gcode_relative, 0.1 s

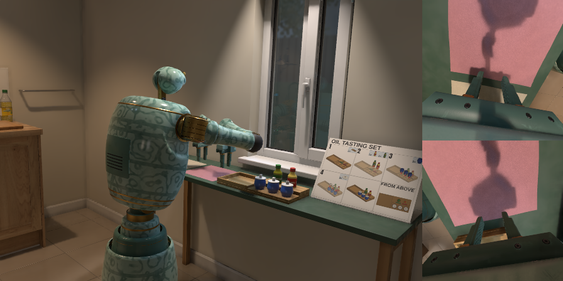R 513 -67 843, -1 0 -100, 100 -2 -1, 41. L 517 117 847, 1 0 -100, -100 2 -1, 40. Base. Camera -969 -1336 1314, 72 67 -17, 69 -73 3

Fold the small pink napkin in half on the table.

T1 G91 G1 X-0.1 Y0.3 Z-0.8
T2 G91 G1 X-0.2 Y-0.3 Z-0.9
